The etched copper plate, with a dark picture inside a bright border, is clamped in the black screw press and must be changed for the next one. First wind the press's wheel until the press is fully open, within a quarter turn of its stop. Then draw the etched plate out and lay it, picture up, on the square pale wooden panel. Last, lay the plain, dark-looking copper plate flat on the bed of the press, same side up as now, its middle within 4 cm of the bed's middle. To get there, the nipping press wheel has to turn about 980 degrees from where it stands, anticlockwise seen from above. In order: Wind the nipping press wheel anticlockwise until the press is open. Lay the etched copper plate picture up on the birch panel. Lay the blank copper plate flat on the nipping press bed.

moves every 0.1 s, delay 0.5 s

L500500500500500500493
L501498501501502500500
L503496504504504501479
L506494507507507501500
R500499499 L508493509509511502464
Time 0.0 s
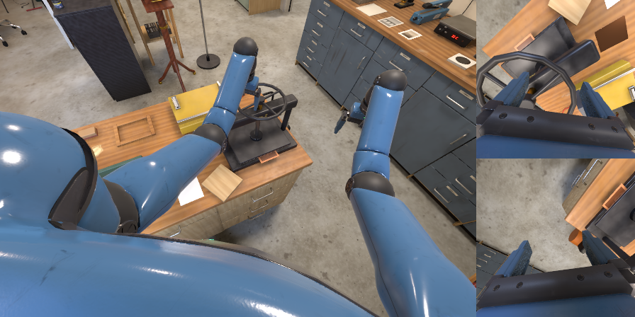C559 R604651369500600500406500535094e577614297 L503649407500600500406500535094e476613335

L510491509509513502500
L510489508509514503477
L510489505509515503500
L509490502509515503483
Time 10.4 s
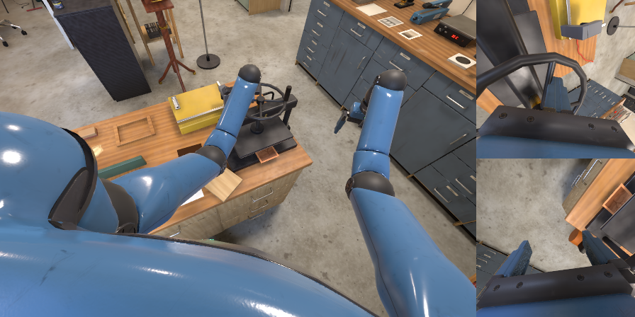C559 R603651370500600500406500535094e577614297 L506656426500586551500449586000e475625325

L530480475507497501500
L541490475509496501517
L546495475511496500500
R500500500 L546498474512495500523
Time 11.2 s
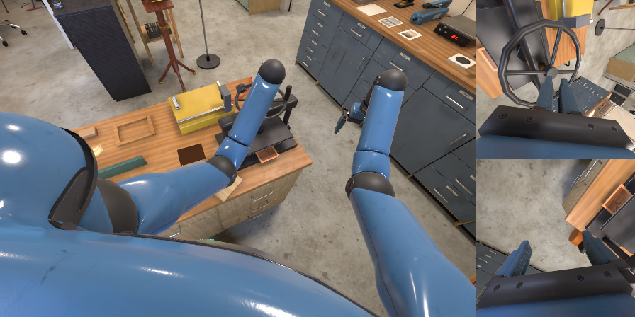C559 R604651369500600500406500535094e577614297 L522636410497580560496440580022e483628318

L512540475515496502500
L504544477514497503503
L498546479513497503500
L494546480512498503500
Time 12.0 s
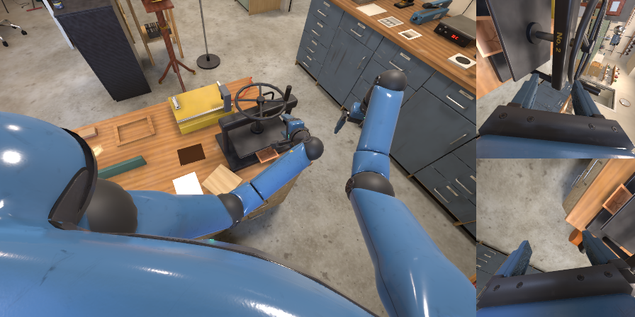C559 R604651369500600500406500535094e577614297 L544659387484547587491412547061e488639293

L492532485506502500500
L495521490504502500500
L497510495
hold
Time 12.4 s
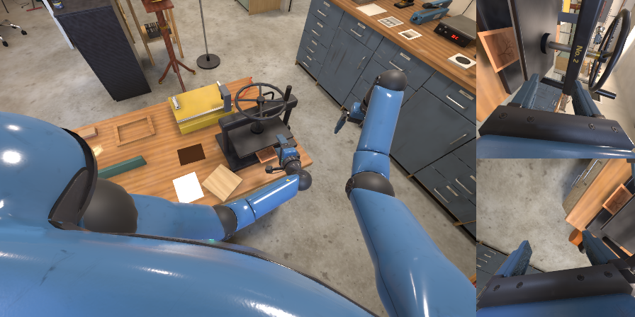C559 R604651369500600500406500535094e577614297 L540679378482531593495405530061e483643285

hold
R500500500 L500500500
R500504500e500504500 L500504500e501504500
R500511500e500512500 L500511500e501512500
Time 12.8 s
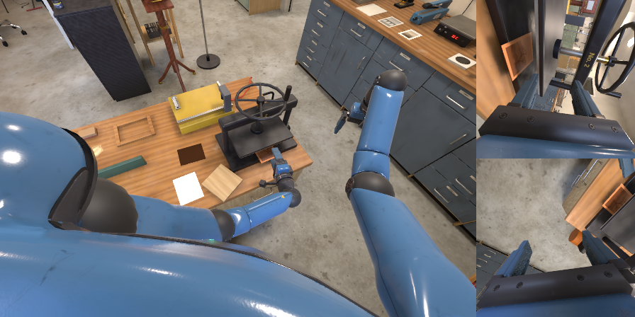C559 R604651369500600500406500535094e577614297 L537691372485523596497403522061e482644282

R500519500e500519500 L500519500e501518500
R500525500e500522499 L500524500e503519501
R500524500e500521499 L500524500e503519501
R500521500e500520500 L500521500e502519501
R500519500e500520500 L500519500e501519500
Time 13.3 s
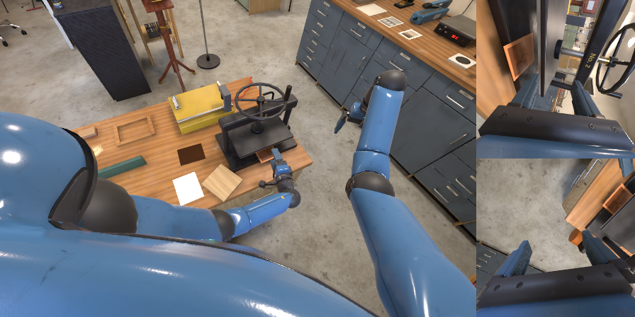C559 R604651369500600500406500535094e577614297 L537692372485523596496403523061e482644282

R499518500e500520500 L499519499e500520500
R499518500e500520500 L499519499e500520500
R500516500e500519500 L500517500e499520500
R500511500e501517501 L500511500e497521498
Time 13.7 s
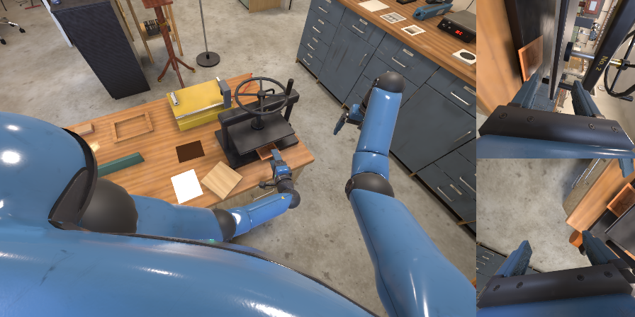C559 R604653369500600500406500535094e577614297 L537693372485523596496403523061e482644283

R500504500 Le497512498
L500500500
hold
hold
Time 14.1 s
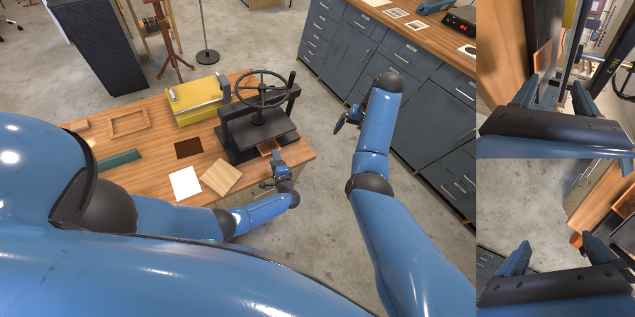C559 R603653370500600500406500535094e577614297 L537693372485523596496403523061e483644283

hold
L499507506
L498514513501500500500
L497517516
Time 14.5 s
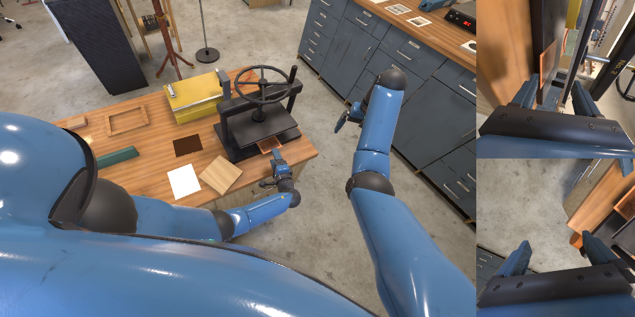C559 R603651370500600500406500535094e577614297 L537691372485523596496403523061e481644282

L498516517
L498510517
L498504516
L497501515
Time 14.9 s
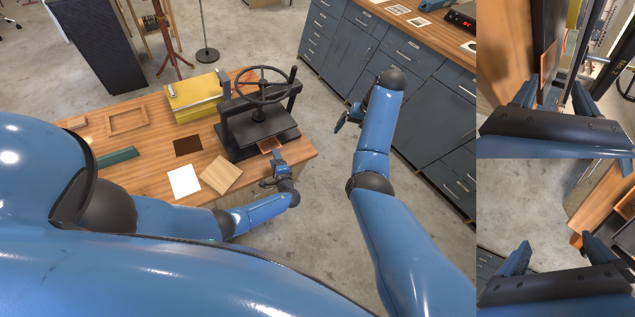C559 R604651370500600500406500535094e577614297 L537693373485523596496403523061e483644283

L497500514
L497500514
L498500513
L499500508e507493509
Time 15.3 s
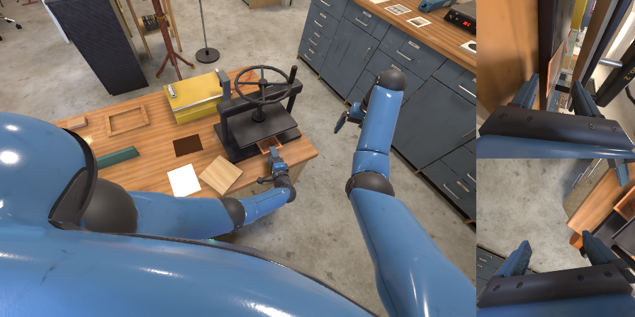C559 R603651369500600500406500535094e577614297 L536699381485522596496402521061e490638291

Le502498503
hold
L500499499500500500460
L500500500500500500460
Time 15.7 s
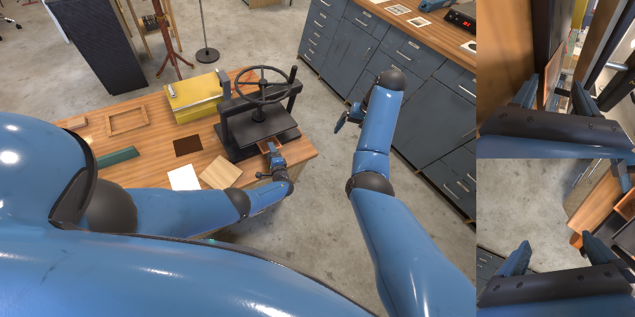C559 R604651369500600500406500535094e577614297 L535699388485522596496402522061e494634296

L500500500500500500460
L500500500500500500460
L500500500500500500460
hold
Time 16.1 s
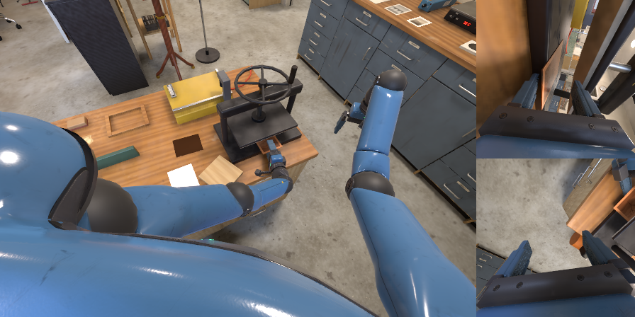C559 R603651369500600500406500535094e577614297 L534699390485522596496402522061e495632299

hold
hold
hold
hold
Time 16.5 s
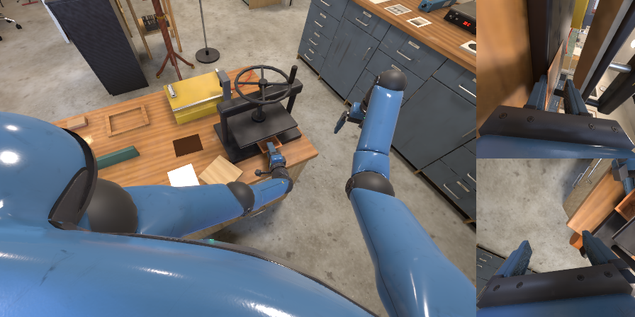C559 R603651369500600500406500535094e577614297 L534700390485522596496402522026e496632299

hold
hold
L501495499
L501488497
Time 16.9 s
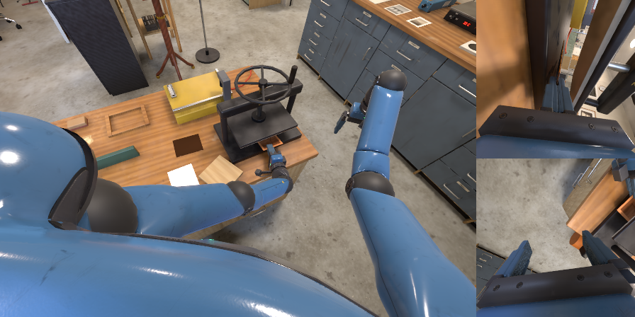C559 R604651370500600500406500535094e577614297 L534699390485521597496402521003e496631299

L505487488
L511488478
L515491468
R501500499 L514493462502499500500
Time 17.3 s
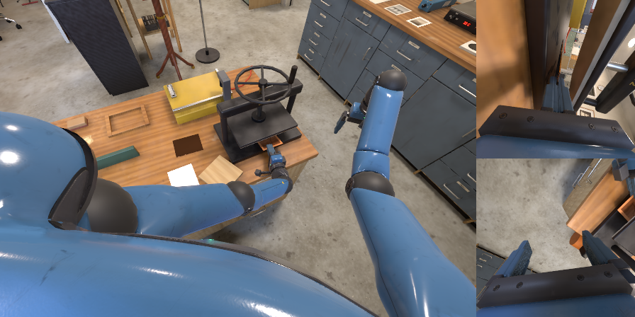C559 R603651369500600500406500535094e577614297 L534699390485520597496402520002e496631299

L500493461501496500500
L484491462501492500500
L466491466501488500500
L455491471502486500500
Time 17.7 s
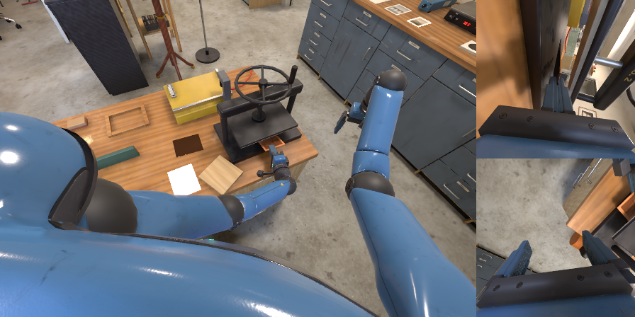C559 R604651369500600500406500535094e577614297 L537694384485523596496403523002e489639290

L451493473502486501500
L451495472501487501500
L451497472501487500500
L452499472502488500500
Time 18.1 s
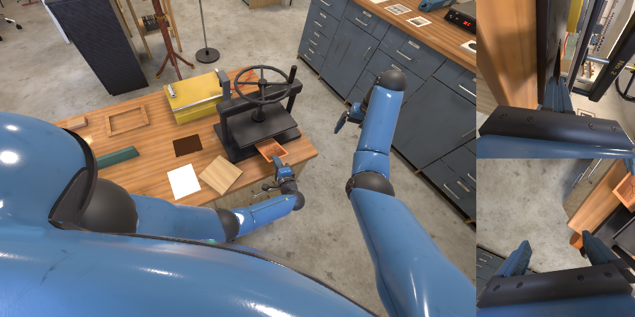C559 R603651369500600500406500535094e576614297 L536692368479523595495403523002e483643281

L454499473502489501500
L457499475501490501500
L466498481501491500500
L477498487502494500500
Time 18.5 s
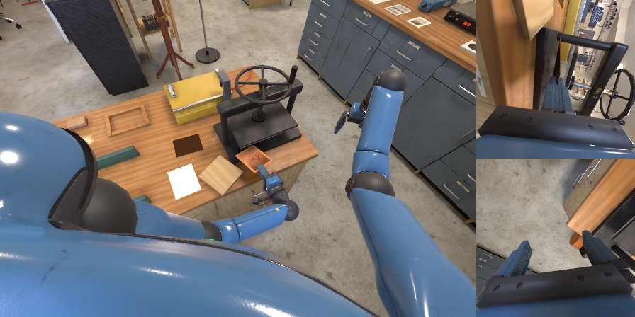C559 R604651369500600500406500535094e577614297 L517689355461524589491403522002e470649274

L488499494
L496499498501499501500
hold
hold
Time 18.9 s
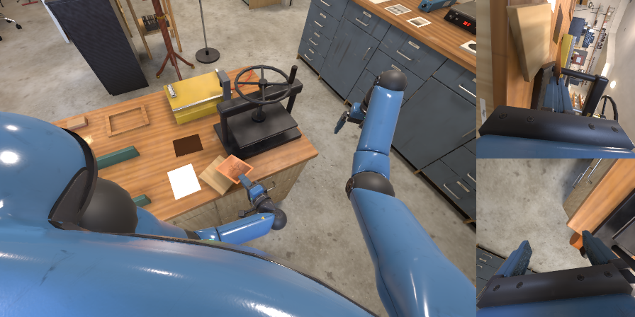C559 R604651369500600500406500535094e577614297 L497689343447523581487403520002e457651268

L498507502
L497515503
L496518503
L497516503
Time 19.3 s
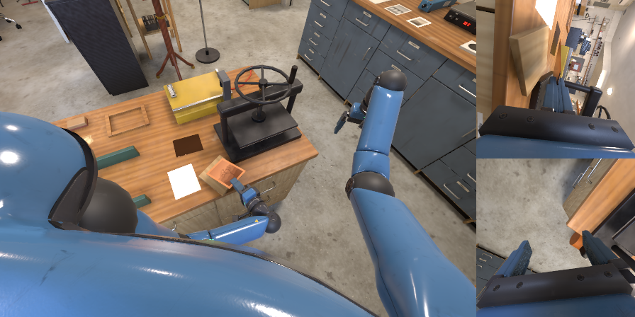C559 R604651369500600500406500535094e577614297 L491689339442523578486403518002e453651267

L499512502
L500509500500500500540
L500505500501500500540
L499501500501500501540
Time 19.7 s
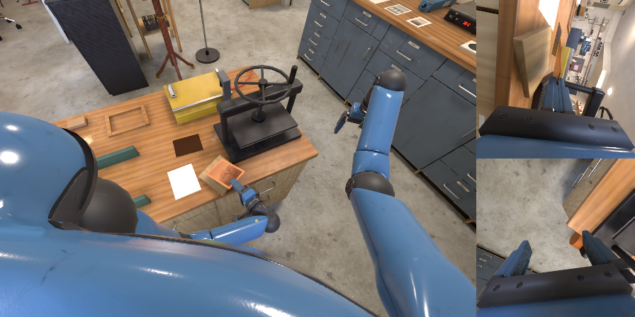C559 R604651369500600500406500535094e577614297 L490693340442523578486403518002e454651267

L499500500500500500540
L500500500500500500540
L500499499500500500540
L500499499500500500540
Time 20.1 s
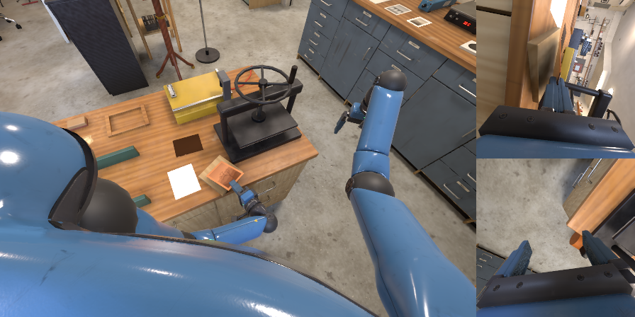C559 R604651369500600500406500535094e577614297 L489699341442523578486403518002e456651268

L500500499500500500538
hold
L500499500
hold
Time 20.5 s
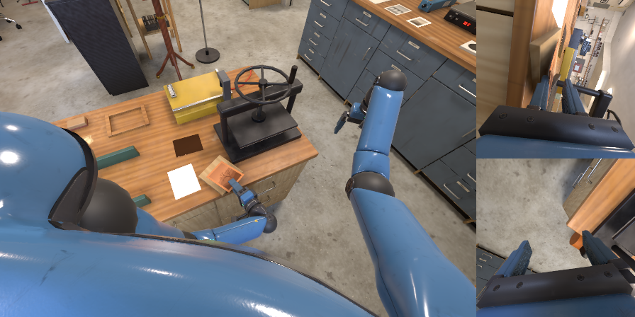C559 R604651369500600500406500535094e577614297 L489699341442522578487402517034e457651269

hold
L501500499
L506500495
L512500491
